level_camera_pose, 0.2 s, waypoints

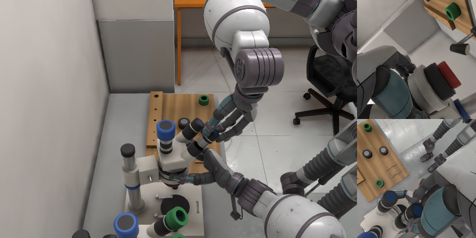R 93 685 644, -64 75 -14, 66 63 41, 28, tips 22 34 153, 34 83 154, 9 82 154. L -9 827 654, -99 -10 3, -3 0 -100, 81, tips 21 -7 153, 34 -109 155, 9 -109 155. Base. Camera 1893, 0 70 71, 100 0 0
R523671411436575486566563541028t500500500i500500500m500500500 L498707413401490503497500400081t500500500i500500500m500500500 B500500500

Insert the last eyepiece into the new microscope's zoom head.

R523672411437576486566563542013t502518495i499492498m499491497 L498707413401490503497500400067t502473498i500513500m499513498
